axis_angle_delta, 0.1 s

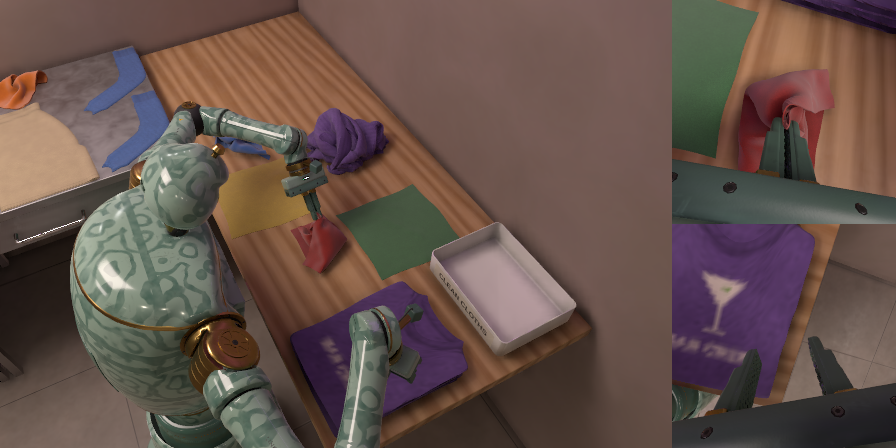R 393 -349 987, 27 0 -96, 49 -86 13, 50. L 461 173 887, 1 -63 -78, -100 -2 0, 3. Base. Camera 106 -721 1984, 27 59 -77, 89 -45 -3

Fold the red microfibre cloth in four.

right position: 0.0 0.0 0.0
left position: -0.2 1.3 -0.6; rotation: -1.00 -0.02 0.00 4.6; gripper: 0.2
base: 0.0 0.0 0.0
